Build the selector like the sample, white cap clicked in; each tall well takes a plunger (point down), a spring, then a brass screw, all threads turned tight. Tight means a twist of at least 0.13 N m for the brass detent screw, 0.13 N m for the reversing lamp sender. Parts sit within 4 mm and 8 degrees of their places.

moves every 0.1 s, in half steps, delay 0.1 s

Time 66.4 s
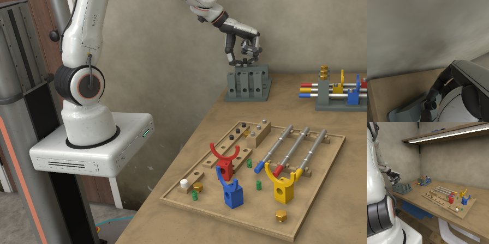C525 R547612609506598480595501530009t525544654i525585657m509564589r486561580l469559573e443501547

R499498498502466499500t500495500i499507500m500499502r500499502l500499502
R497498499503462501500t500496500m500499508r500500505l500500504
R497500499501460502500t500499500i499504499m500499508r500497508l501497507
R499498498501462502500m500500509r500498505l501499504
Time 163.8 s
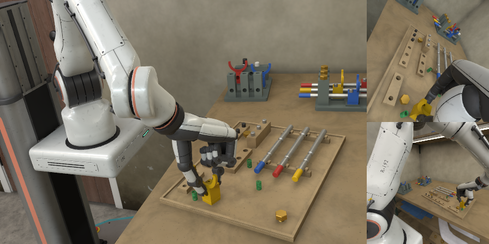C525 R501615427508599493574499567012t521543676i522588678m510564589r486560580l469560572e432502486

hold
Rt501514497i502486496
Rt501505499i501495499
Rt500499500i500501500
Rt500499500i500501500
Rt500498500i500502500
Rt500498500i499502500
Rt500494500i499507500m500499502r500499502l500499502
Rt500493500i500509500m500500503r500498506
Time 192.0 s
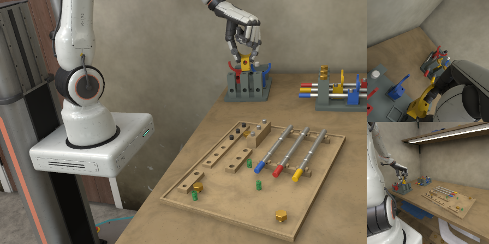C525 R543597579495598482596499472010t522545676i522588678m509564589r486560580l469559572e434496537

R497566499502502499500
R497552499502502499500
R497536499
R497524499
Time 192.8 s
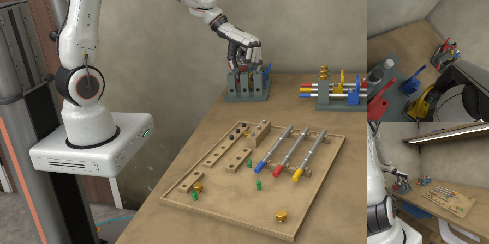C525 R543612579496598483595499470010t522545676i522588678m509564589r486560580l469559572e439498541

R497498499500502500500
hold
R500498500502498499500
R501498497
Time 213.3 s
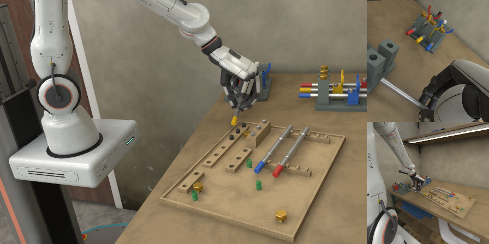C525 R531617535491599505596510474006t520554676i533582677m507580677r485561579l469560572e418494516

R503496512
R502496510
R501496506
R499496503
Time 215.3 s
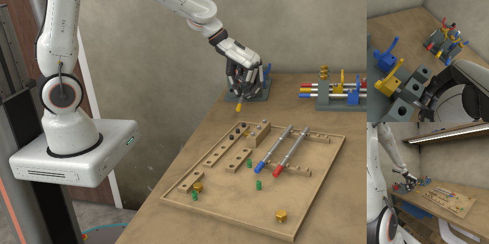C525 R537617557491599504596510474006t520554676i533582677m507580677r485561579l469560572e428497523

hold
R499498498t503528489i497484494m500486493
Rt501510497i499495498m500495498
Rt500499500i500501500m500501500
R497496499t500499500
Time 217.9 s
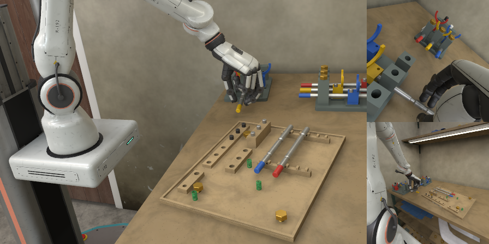C525 R533617544491599504596510472022t521545676i534588678m508588678r486557593l469556584e422495518

R489500466
R488498464
R489498466
R488500464
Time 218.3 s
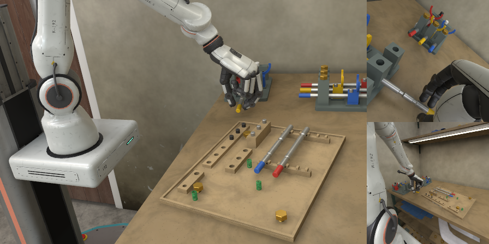C525 R531617536491599504596510472022t521545676i534588678m508588678r486557593l469556584e419494516

R488500464500502500500
R489498466
R487500466
R489500466
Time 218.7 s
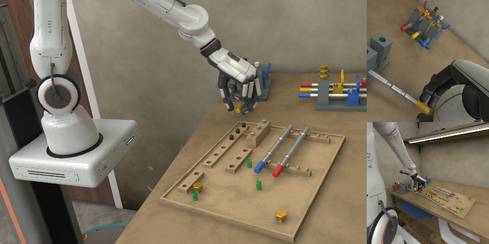C525 R529618529490599504595510472022t521545676i534588678m508588678r486557593l469556584e416493514

R489500466
R483498473498502501500
R476498482
R473496495
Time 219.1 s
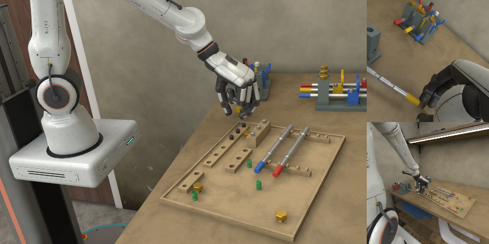C525 R526618522490599504595510471022t521545676i534588678m508588678r486557593l469556584e413493513

R477498502
R486498504
hold
hold
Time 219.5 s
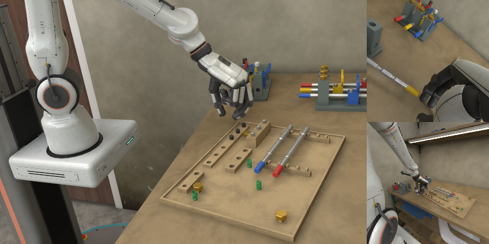C525 R522618523491599504595510471022t521545676i534588678m508588678r486557593l469556584e410493513

hold
R502500510
R508500523
R510496531
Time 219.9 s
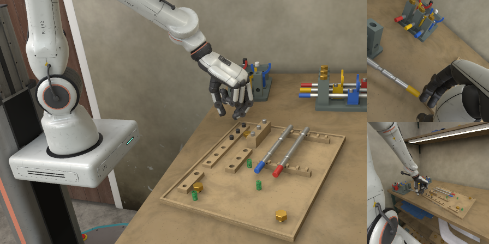C525 R522618524490599504595511471021t521545676i534588678m508588678r486557593l469556584e411493514

R510494535
R509494538
R509496538
R508496536
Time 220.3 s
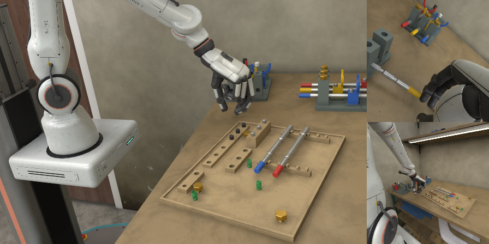C525 R525617532490599503595510471021t521545676i534588678m508588678r486557593l469556584e414493515

R509496533i500500501
R506498528
R506498523
R504498514
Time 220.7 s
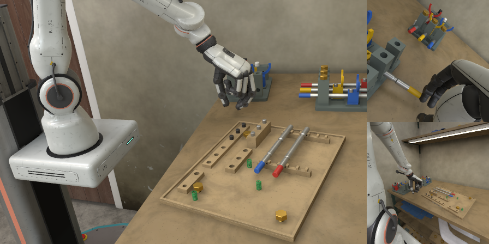C525 R526617539490599503595511470021t521545676i534588679m508588678r486557593l469556584e417494517

Ri499500500
hold
hold
Ri500500499
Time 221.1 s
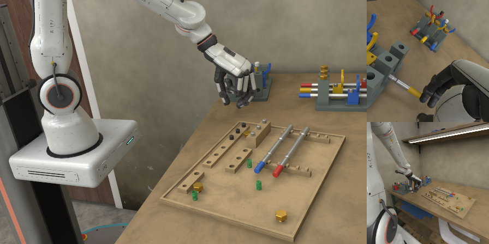C525 R527617541490599504595511471021t521545676i533588679m508588678r486557593l469556584e417494517

R498498501
R498498505
R500498509501498497500i501500500
R500498509
R499498507
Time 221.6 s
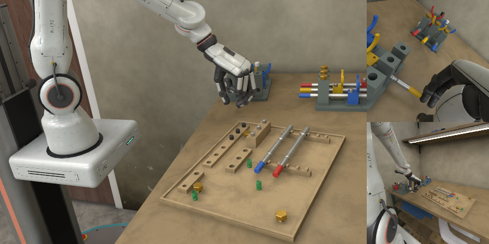C525 R527617542491600504595510472021t521545676i533588678m508588678r486557593l469556584e417494517

hold
hold
hold
Ri500500501
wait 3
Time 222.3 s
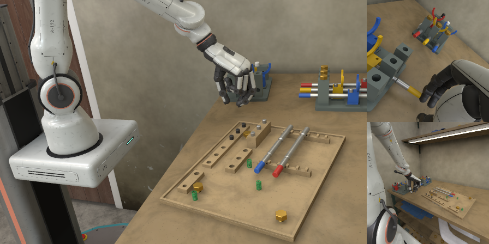C525 R527617543491600504595510472021t521545676i534588678m508588678r486557593l469556584e417494517

hold
hold
hold
Ri500500499
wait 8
R502498510
R506498523
R506498528499500503500
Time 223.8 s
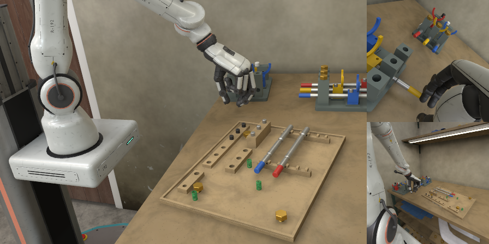C525 R528617544491600504595510471021t521545676i534588678m508588678r486557593l469556584e418494518

R506496523
R503498512
hold
R498498501i500501501
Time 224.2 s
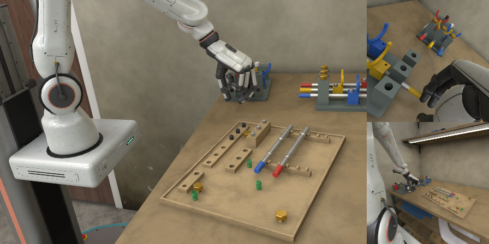C525 R529616549490599503595511471021t521545676i534588678m508588678r486557593l469556584e420494519

hold
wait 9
R497494493i501500499
R496488486
R498476486
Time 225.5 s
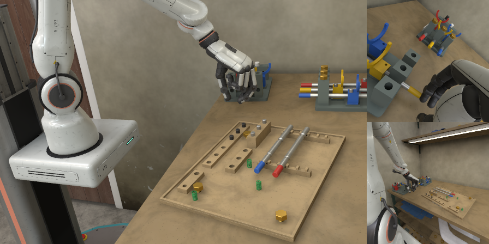C525 R529616548490599504595511471021t521545676i534588678m508588678r486557593l469556584e419494519

R500466485500502500500
R507466468500504500500
R513474448500506500500
R519482432500506500500
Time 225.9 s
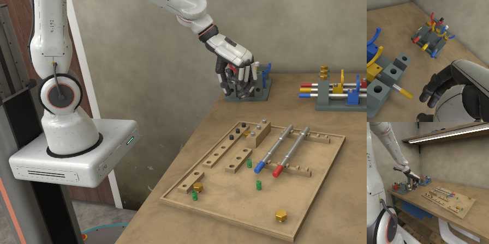C525 R530610542490599504595511469021t521545676i534588677m508588678r486557593l469556584e416493516

R523484421500508500500
R527488410500508500500
R526492404499508498500
R526494404499510498500
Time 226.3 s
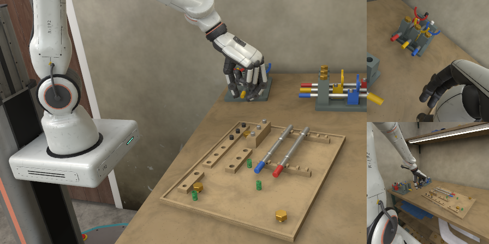C525 R536607525490599505593511464021t521545676i534588677m508588678r486557593l469556584e418494514

R528494403497510499500
R527496401497510499500
R527498401497510499500
R525500402497510499500
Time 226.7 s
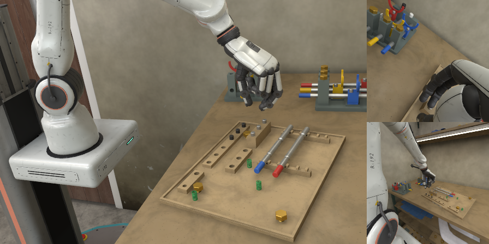C525 R542606503490599506590511458021t521545676i534588677m508588678r486557593l469556584e423495511

R528500403497510499500
R528502403499510498500
R525504407499510498500
R523506412497508497500
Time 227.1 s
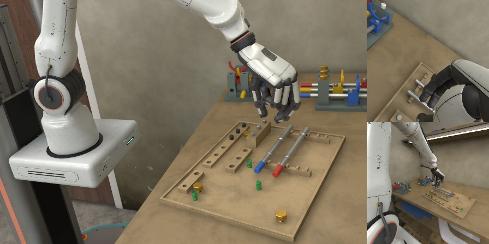C525 R549607482491599507587512451021t521545676i534588677m508588678r486557593l469556584e431497506

R522506424497508497500
R518510434497508499500
R513514448497506499500
R507518468
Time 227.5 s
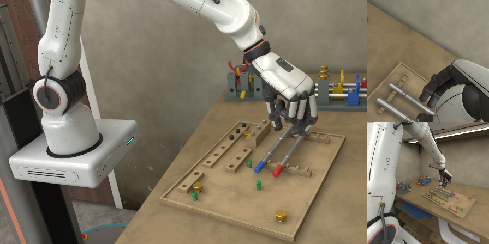C525 R553609466491599507584511446021t521545676i534588677m508588678r486557593l469556584e438501501

R503520483
hold
R497504499
R498498501
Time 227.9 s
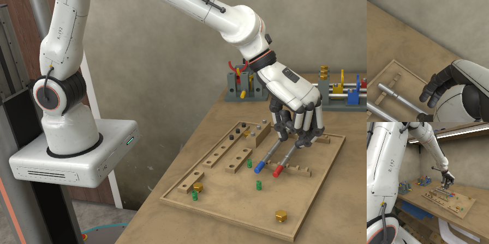C525 R555612462492599506583511446021t521545676i534588677m508588678r486557593l469556584e439501500

hold
hold
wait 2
R496498502
hold
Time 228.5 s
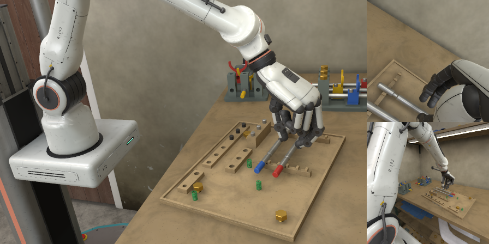C525 R555612462492599506583510446021t521545676i534588677m508588678r486557593l469556584e439501500

R498498501
hold
hold
R495488513t500502500i499500500m500499500
R490480527499498498500t500499500m501500500
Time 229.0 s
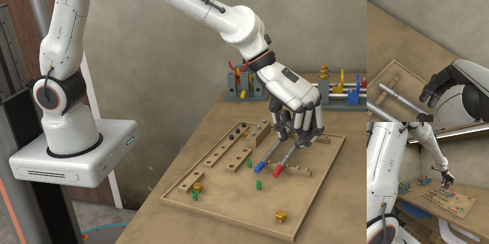C525 R554612464492599506583510446021t521546676i534588677m508588678r486557593l469556584e439501501

R484480542499496498500
R480486556499494498500m500501500
R476488568499492498500
R474490578499492498500
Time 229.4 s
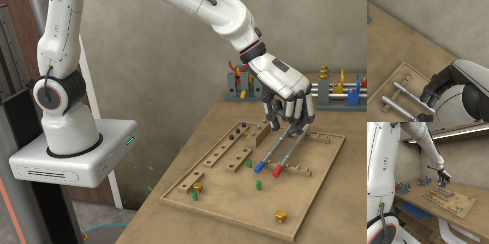C525 R551608475494600505586508449023t521544676i533588677m509588678r486557593l469556584e432498505

R471494586499492498500
R469496594499492498500
R468496597499490498500
R468498597501490497500
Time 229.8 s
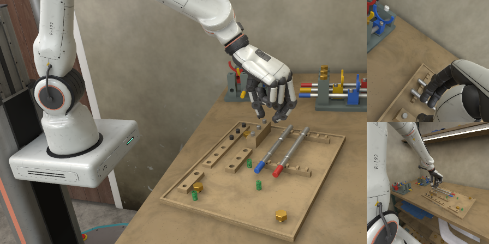C525 R544607495496600502589505455023t521544676i533588677m509588678r486557593l469556584e423495511

R467500595502490499500
R468500597502490499500
R468502597501490497500
R467504595501490497500
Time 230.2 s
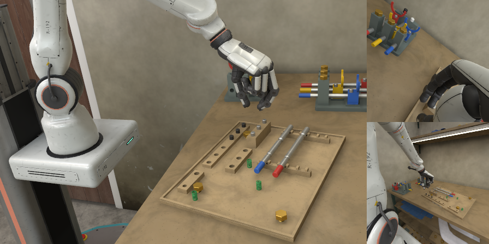C525 R537608517498600501592502461023t521544676i533588677m509588678r486557593l469556584e416493514

R470506591502492499500
R471508590502492499500
R473510581500492500500
R475514569502492499500
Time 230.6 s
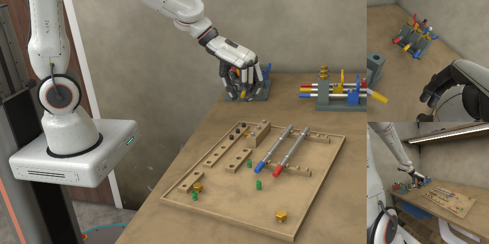C525 R531609536500600500594500467023t521544676i533588677m509588678r486557593l469556584e413493516

R481522555502494499500
R487528539502494499500
R491530519
R495526504
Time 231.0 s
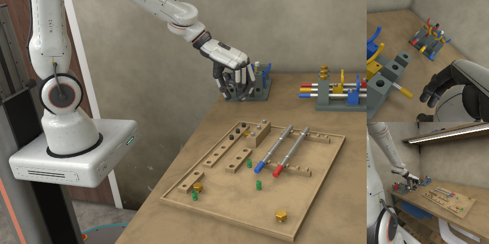C525 R528615546501600500596499471023t521544676i533588677m509588678r486557593l469556584e415493518

hold
R499502498
hold
hold
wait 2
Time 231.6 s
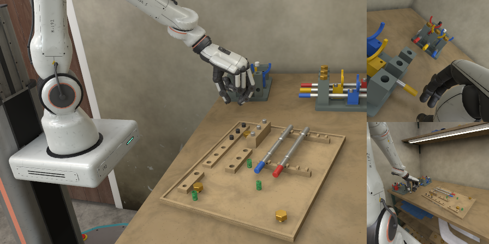C525 R528617546501600501596499471023t521544676i533588677m509588678r486557593l469556584e416494518

R500498496
hold
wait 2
R499498503
R499498507
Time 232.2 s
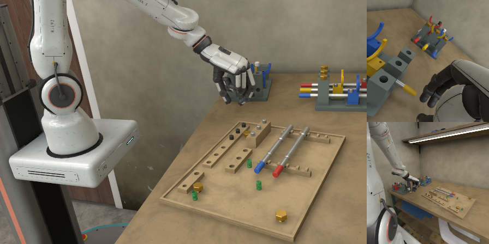C525 R529617546501600501596499471023t521544676i533588677m509588678r486557593l469556584e416494518

R501498511
R501498511
R502500508
R502500508
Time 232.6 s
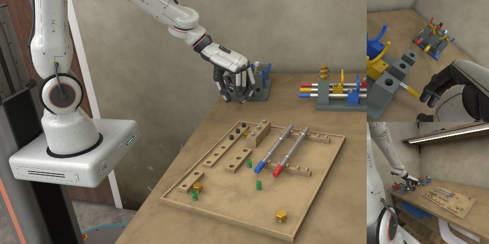C525 R529617548501600501596499471023t521544676i533588677m509588678r486557593l469556584e417494519

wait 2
Ri501500501
hold
Rt500501500m500499500
R497494495t501503500i500499500m500498500
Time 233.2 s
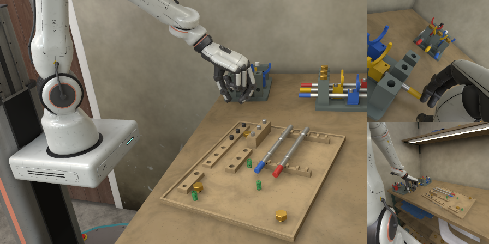C525 R529617549501600501596499471023t521544676i534588678m509588678r486557593l469556584e418494519

R494488487500500500500t501507499i499497499m500496499r500501497l501500497
R497476484t500500501i500500499m501500500r500500501l501499500
R501468482500502500500t500498501i500501500m500501500r500500501
R509472467500504500500
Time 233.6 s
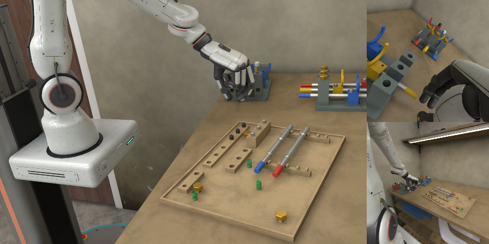C525 R529613546501600501596499470018t522548676i533587677m509586677r486557593l470555583e414493517

R515480447501506502500l500500501
R520486429501506502500
R521488417500508500500
R524492409499510498500
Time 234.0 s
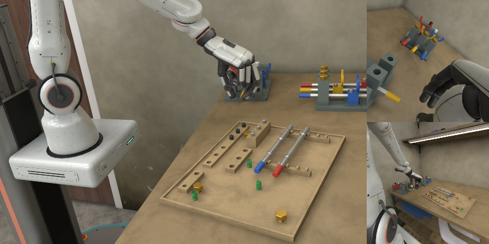C525 R533610534500600501594501466021t521546677i533588678m509587678r486557594l470555585e414493515

R526494404497510499500
R526494404497508499500
R525494402499510498500
R525496402499510498500
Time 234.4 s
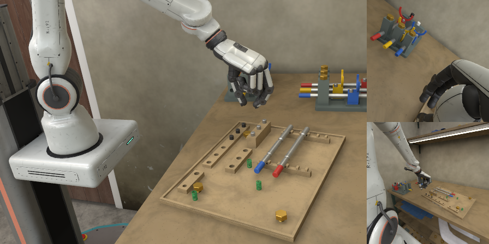C525 R539608513500600501592501460021t521546677i533588678m509587678r486557594l470555585e417493513

R527496401497510499500
R527498401497510499500
R528498403497510499500
R527500406497510499500
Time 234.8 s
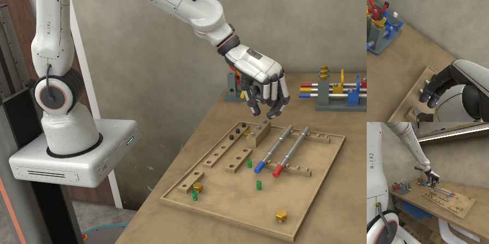C525 R545608492500600502589501453021t521546677i533588678m509587678r486557594l470555585e424495509

R526500409497510497500
R522502415497510497500
R520502425499508498500
R515504438499506498500
